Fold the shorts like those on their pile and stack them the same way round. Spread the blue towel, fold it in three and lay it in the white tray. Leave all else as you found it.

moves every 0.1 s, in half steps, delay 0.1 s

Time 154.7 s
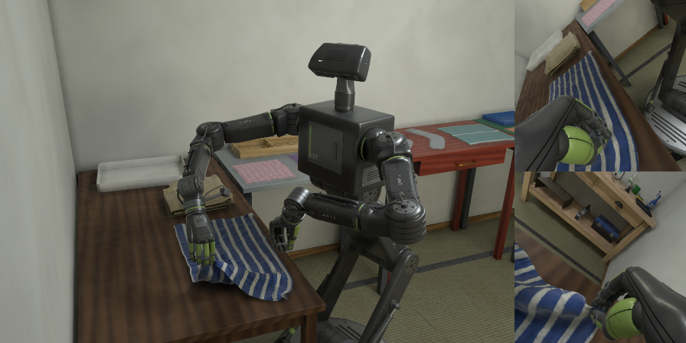C522 R463694558501600496533495406000t516543622i521557625m505557625r487550622l473553609e459629655 L524693573501600496534495406000t516451621i524447625m504450624r487452622l472450609e590637509

Lt503482491 B500501500
hold
Lt503482491i496515494
Lt502483490i497514494
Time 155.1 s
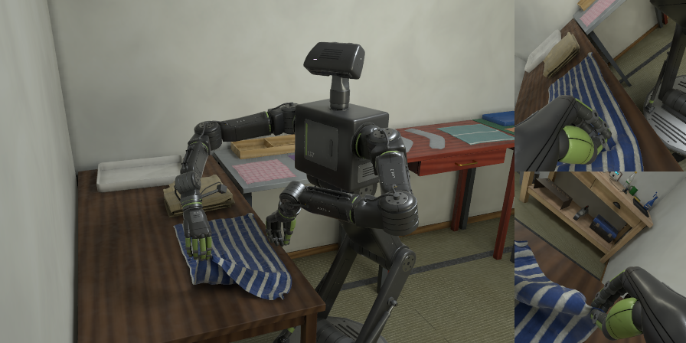C522 R461694561502600495532494406000t516543622i521557625m505557625r487550622l473553609e459629657 L523693576502600495533494406000t515450621i524447625m504450624r487449622l472447609e589637510

hold
hold
Lt502486491i496511495
Li496509496
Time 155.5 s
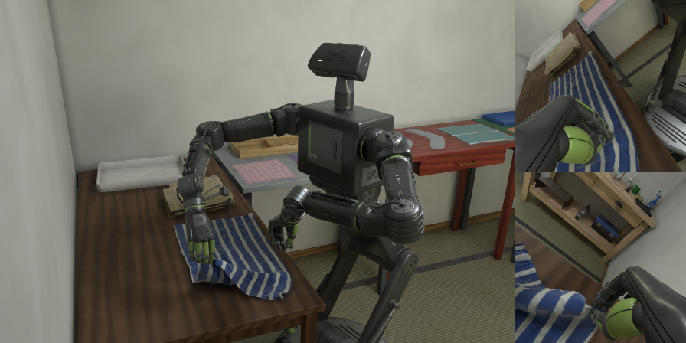C522 R462694560502600495533495406000t516543622i521557625m505557625r487550622l473553609e459629656 L523693575501600495534495406000t515447619i525451624m504450624r487449622l472447609e589637510

Lt501488492
hold
Lt501489492
Li497508497
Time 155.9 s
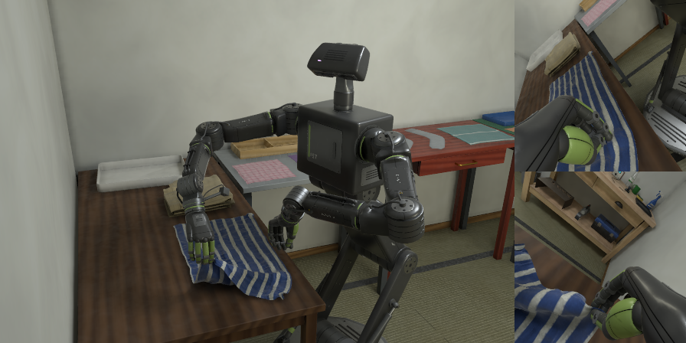C522 R462694559502600496533495406000t516543622i521557625m505557625r487550622l473553609e459629656 L524693574501600496534495406000t515446618i525451624m504450624r487449622l472447609e589637510

hold
Lt500490493i498508497m501505497
Li498507497
Li498505498
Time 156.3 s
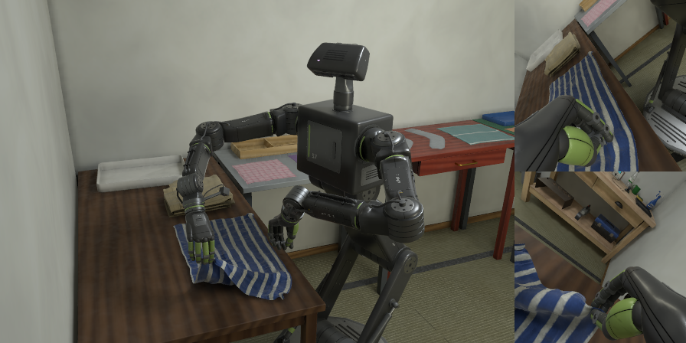C522 R462694559502600495533495406000t516543622i521557625m505557625r487550622l473553609e459629656 L524693574501600495534495406000t515445616i525454623m504450624r487449622l472447609e589637510

L500500500500504500500t499495496i498502499m500503498r500499500l500499500
L500502500502510500500t498506501i499495502m500499500r500497500l500497500
L499504496502512500500t497519505i500485505m500493501r500493500l500491500
L495508491502512500500i500486505m500492502l500494500
